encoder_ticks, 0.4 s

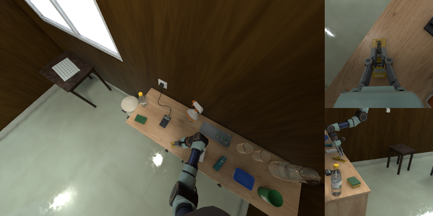R joints 46 5 70 23 -94 50, 263 -137 865, 8 49 -87, 99 -14 1, 10. Torso joints 490. Base. Camera 254 -15 1746, 35 -10 -93, -28 -96 0
2568,2104,2843,2315,984,2614,10,490,0,0,2048

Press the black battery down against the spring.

2567,2085,2934,2320,913,2647,60,490,0,0,2048
